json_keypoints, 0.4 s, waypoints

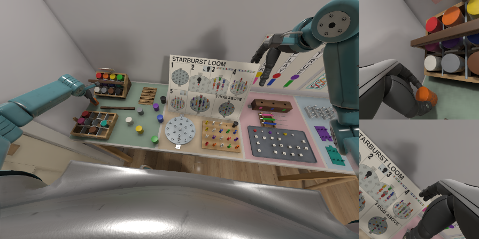R 495 -222 331, 0 0 -100, 100 0 0, 96, tips 15 -12 123, 21 106 124, 4 106 125. L 511 575 44, 0 0 -100, -61 -79 0, 17, tips 15 -25 124, 15 -70 125, 6 -44 74. Base. Camera 115 8 604, 49 6 -87, 11 -99 0
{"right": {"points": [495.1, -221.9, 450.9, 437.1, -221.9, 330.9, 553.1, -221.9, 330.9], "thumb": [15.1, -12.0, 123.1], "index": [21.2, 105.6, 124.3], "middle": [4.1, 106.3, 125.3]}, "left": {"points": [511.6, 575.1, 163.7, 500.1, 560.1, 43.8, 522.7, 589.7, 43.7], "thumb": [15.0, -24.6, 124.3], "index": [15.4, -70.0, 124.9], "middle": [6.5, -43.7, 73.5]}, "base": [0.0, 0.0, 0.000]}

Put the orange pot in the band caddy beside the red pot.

{"right": {"points": [494.8, -221.8, 451.3, 436.8, -221.8, 331.3, 552.8, -221.7, 331.3], "thumb": [15.0, -12.0, 123.1]}, "left": {"points": [484.1, 561.8, 214.6, 478.1, 552.6, 94.5, 491.8, 570.1, 94.6], "thumb": [15.3, -31.1, 123.3], "index": [15.8, -63.5, 124.1], "middle": [6.5, -43.7, 68.3]}, "base": [-0.1, 0.7, 0.001]}
